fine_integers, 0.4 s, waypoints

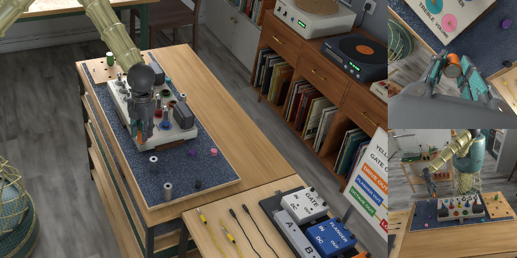R 449 -752 151, 1 -1 -100, 18 -98 1, 31. Base. Camera -237 -1509 1096, 59 46 -67, 67 -74 8
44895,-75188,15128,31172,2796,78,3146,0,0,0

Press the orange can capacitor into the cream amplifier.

51227,-72648,22023,31345,320,34,1910,-4,0,-4
